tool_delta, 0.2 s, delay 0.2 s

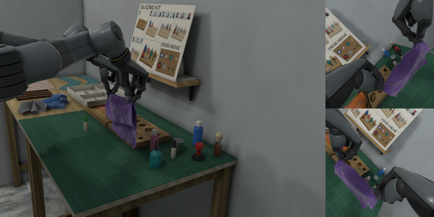R -89 277 932, -1 100 -1, 69 1 72, 0, tips 15 41 124, 23 47 123, 6 50 124, -14 43 56. L -181 299 1073, -1 100 1, -93 0 -38, 0, tips 16 -43 124, 24 -57 124, 6 -55 126, -14 -43 56. Base. Camera 531, 1 32 95, 100 -5 0

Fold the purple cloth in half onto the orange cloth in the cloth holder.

R553527488500500500500t509540477i498482491m500482489r500500500 L442497490500500500500t508459476i498518492m500523486r500500500 B500500500
